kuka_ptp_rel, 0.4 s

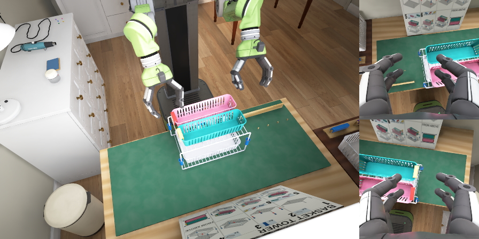R joints 8 21 57 45 47 -116 114, 710 -244 315, 50 9 -86, 17 -98 0, 69, tips 19 -42 147, 18 42 147, -18 42 147, -18 -42 147. L joints -13 13 66 43 30 -101 124, 709 63 316, 60 -11 -80, -18 -98 0, 67, tips 19 42 147, 18 -42 147, -18 -43 147, -18 43 147. Torso joints 705. Base. Camera 1173 -296 870, -58 11 -80, 28 96 -8

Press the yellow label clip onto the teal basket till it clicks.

R: PTP_REL {A1 0.37, A2 -1.32, A3 1.81, A4 0.59, A5 1.11, A6 -1.66, A7 0.77}
R: GRIP(66.8)
R: SET_thumb({thumb_x 0.0, thumb_y 1.1, thumb_z 0.0})
R: SET_middle({middle_x 0.0, middle_y -1.3, middle_z 0.6})
R: SET_ring({ring_x 0.0, ring_y 1.6, ring_z -0.1})
L: PTP_REL {A1 0.31, A2 -1.26, A3 1.70, A4 0.72, A5 0.91, A6 -1.57, A7 0.43}
L: GRIP(66.1)
L: SET_index({index_x 0.0, index_y 1.2, index_z 0.4})
L: SET_middle({middle_x 0.0, middle_y 1.6, middle_z 0.0})
L: SET_ring({ring_x 0.0, ring_y -1.0, ring_z -0.3})
